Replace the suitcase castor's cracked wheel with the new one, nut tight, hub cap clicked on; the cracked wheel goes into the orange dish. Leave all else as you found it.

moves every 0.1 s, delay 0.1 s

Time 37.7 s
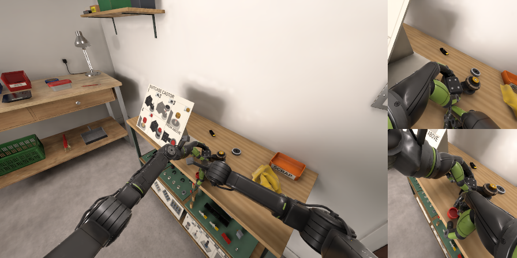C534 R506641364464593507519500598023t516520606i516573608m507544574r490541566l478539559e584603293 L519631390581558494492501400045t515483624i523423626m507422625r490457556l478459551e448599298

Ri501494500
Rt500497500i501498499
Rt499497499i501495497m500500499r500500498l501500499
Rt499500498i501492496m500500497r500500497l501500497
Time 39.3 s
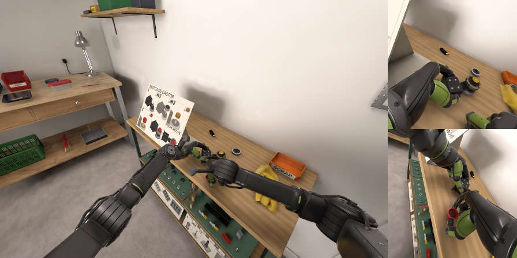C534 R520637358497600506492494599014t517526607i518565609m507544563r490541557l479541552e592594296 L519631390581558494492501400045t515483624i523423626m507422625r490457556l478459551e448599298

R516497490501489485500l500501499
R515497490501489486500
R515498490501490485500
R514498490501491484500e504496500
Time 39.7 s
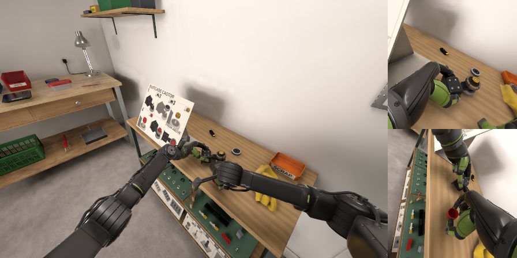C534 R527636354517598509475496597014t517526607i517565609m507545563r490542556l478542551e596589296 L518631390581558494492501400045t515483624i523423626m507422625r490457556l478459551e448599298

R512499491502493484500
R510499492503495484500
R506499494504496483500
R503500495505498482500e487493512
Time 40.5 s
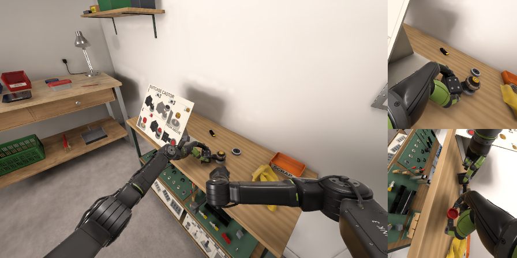C534 R535636350560576524464500593014t517526607i517565609m507545563r490542556l478542551e591581303 L519631390581558494492501400045t515483624i523423626m507422625r490457556l478459551e448599298

R502501496506500483500e473485515
R501501495506500483500e471489513
R501501495506501484500e472494510
R502501496506501485500e474498507
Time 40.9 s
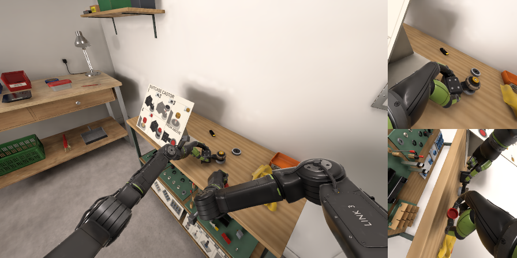C534 R537636349579554530464500593014t517526607i517565609m507545563r490542556l478542551e577574311 L519631390581558494492501400045t515483624i523423626m507422625r490457556l478459551e448599298

R501503497504500489500e480499505
R500505498502500494500t500505498i501492497r500501500
R500504499t500502499i501496499
R500501499t500499500i500501500r500499500
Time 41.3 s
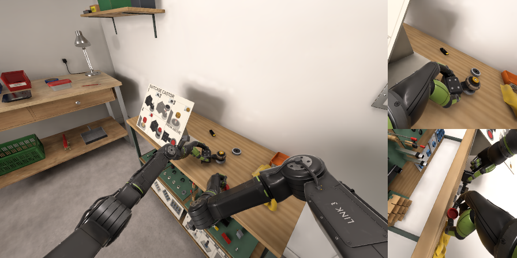C534 R538637348584544532464500593014t517526607i517566609m507545563r490543556l478542551e571574312 L519631390581558494492501400045t515483624i523423626m507422625r490457556l478459551e448599298

Rt500497500i500503500r500499500
Rt499495500i499504499
Rt499490500i499510499m500499504r500500503l500499503
Rt499494500i499508499m500499506r500499504
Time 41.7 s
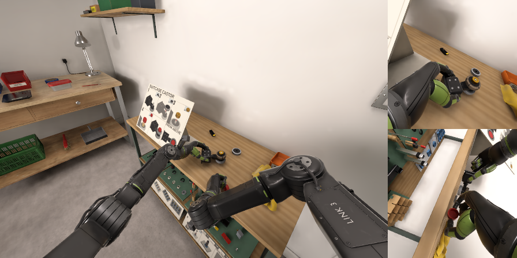C534 R538638348584544532464500593022t516521607i517571608m507545563r490542557l478541551e571574312 L519631390581558494492501400045t515483624i523423626m507422625r490457556l478459551e448599298

Rr500499507l501498506
Rt500501499i500501499m500500506e498496501
R500498499498500506500i500499500m499500506r500500504l500500503e502489502
R500498500496500513500r500500502l500500502e510478503
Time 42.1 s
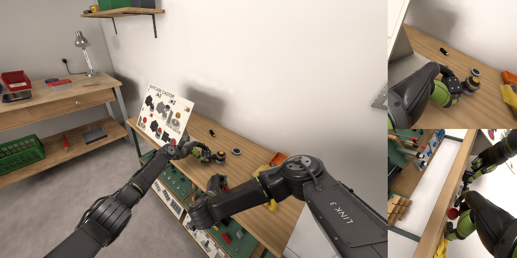C534 R538638348583545532464500593027t516518607i516576608m507544570r490540563l479539557e571574312 L519631390581558494492501400045t515483624i523423626m507422625r490457556l478459551e448599298

R500498499494500517500r500500502l500500502e515474502
R501498499493500518500m500500501r500500502l501499502
R501498499493500519500
R501498500493500519500
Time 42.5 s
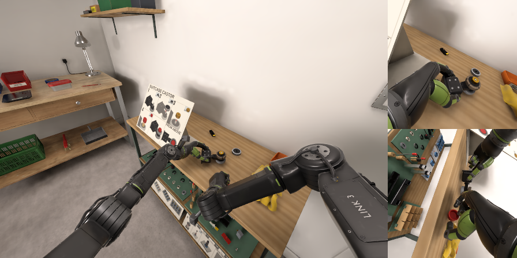C534 R538639348570566527464500593026t516518606i516575608m506544574r490540565l479539559e577565312 L519631390581558494492501400045t515483624i523423626m507422625r490457556l478459551e448599298

R500498500494500519500
R500498500494500518500
R501498499493499518500
R501498499493499518500
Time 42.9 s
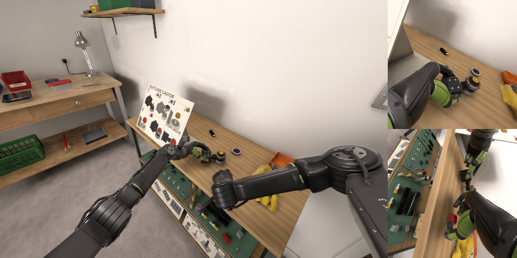C534 R537639348546587518464500593026t516518606i516575608m506544574r490540566l479539559e593562307 L519631390581558494492501400045t515483624i523423626m507422625r490457556l478459551e448599298

R501498500494500519500
R500499500494500519500
R500499500493500518500 Lt509449477i499528492m498527491
R501499499493500518500e523506482
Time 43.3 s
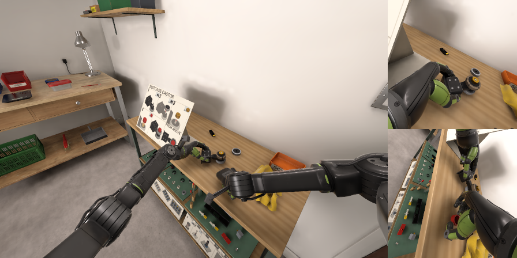C534 R536640348524597510464500593026t516518606i516575608m506544574r490540566l479539559e601562302 L518631390581558494492501400045t515483624i523423626m507422625r490457556l478459551e448599298

R501498499494500518500
R501499500494500518500
R500499500493500518500 Lt505449478i497527492m500525491
R500499500493500518500 Lt505450478
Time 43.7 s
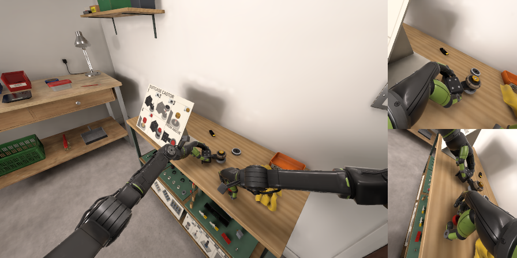C534 R536640348498600499464500593026t516518606i516575608m506544574r490540566l479539559e610563295 L518631390581558494492501400045t518483624i524423626m505423626r490457556l478459551e448599298

R500499500494500519500
R500499499494500519500
R500499499493500518500 Lt504450478
R500499499493500518500
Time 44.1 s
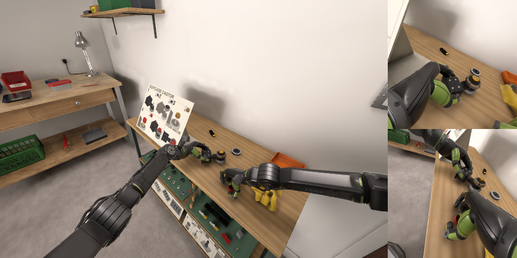C534 R535640347471595489464500593026t516518606i516575608m506544574r490540566l479539559e615564289 L518631390581558494492501400045t518483624i524423626m506423626r490457556l478459551e448599298

R500499500496500512500
hold
R498498499500500501500
hold
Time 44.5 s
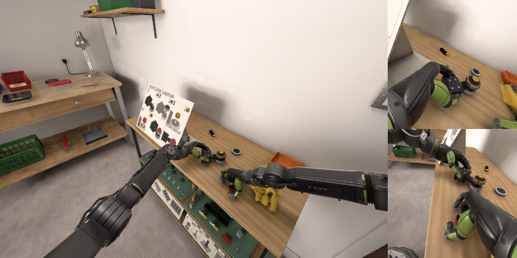C534 R535640347458589484464500593026t516518606i516575608m506544574r490540566l479539559e616563288 L518631390581558494492501400045t517483624i524423626m506423626r490457556l478459551e448599298

R499499498
R499499498 L499498498
R500491498 L496498491
R501482498500502499500 L492498481
R505483498500505499500 L488498474
